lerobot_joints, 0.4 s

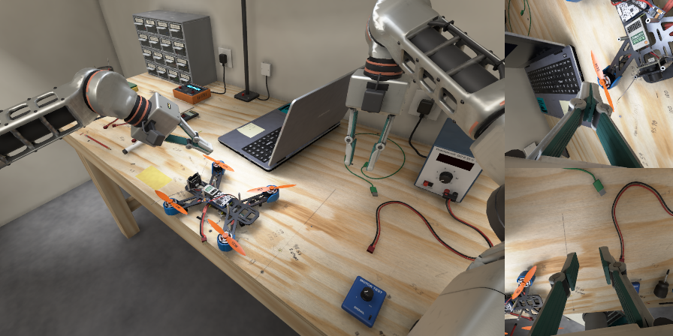R joints 135 54 -105 66 163 -146 -73, 602 -526 153, -9 2 -100, -59 -81 3, 34. L joints 112 -2 -83 53 -97 68 -138, 738 -178 121, 27 -63 -73, -1 76 -65, 0. Torso joints 181. Camera 168 -259 504, 77 -5 -63, -9 -100 -3
{"right_j1.pos": 134.9, "right_j2.pos": 54.1, "right_j3.pos": -104.8, "right_j4.pos": 66.4, "right_j5.pos": 163.1, "right_j6.pos": -145.9, "right_j7.pos": -73.0, "right_grip.pos": 23, "left_j1.pos": 112.2, "left_j2.pos": -2.1, "left_j3.pos": -83.2, "left_j4.pos": 53.0, "left_j5.pos": -96.9, "left_j6.pos": 67.9, "left_j7.pos": -138.2, "left_grip.pos": 0, "t1.pos": 180.8}

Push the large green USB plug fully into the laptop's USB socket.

{"right_j1.pos": 121.7, "right_j2.pos": 45.9, "right_j3.pos": -96.1, "right_j4.pos": 37.5, "right_j5.pos": 149.3, "right_j6.pos": -144.0, "right_j7.pos": -117.9, "right_grip.pos": 23, "left_j1.pos": 101.6, "left_j2.pos": -1.7, "left_j3.pos": -74.5, "left_j4.pos": 48.3, "left_j5.pos": -94.9, "left_j6.pos": 50.3, "left_j7.pos": -132.7, "left_grip.pos": 0, "t1.pos": 179.5}
